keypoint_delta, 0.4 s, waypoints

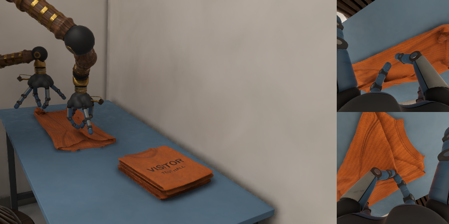R -407 601 1597, -1 100 0, -84 -1 -54, 0, tips 0 -4 175, 146 0 157, 0 15 176, -146 0 157. L -666 556 1764, 0 100 0, -79 0 61, 22, tips 0 21 179, 146 0 157, 0 -20 179, -146 0 157. Base. Camera 1489, 2 30 96, 100 -7 0

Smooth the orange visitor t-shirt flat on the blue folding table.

R483503490502501500502501500t500511493i500500500m500487493r500500500 L500500500497500503504500497i500500500m500499500r500500500 B500500500
